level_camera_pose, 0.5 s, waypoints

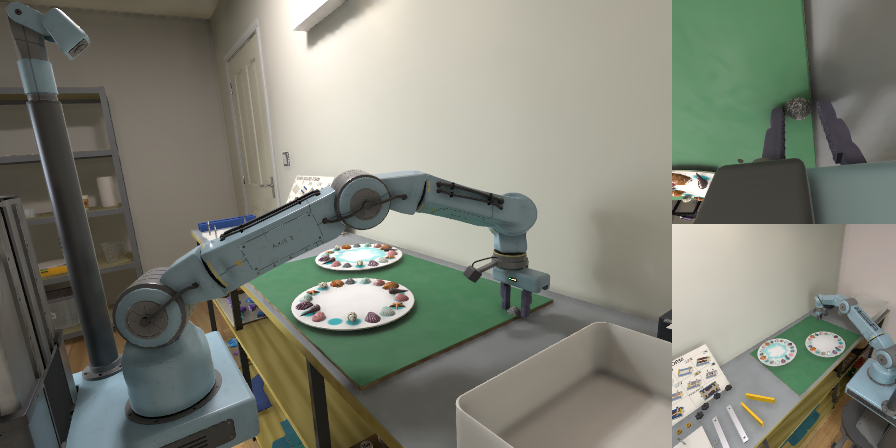R 342 358 742, -2 100 2, 48 2 -87, 34. Camera 1221, -2 20 98, 100 9 0
R585590435498600502548502413034

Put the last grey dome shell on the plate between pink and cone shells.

R586589434491598516548519414018
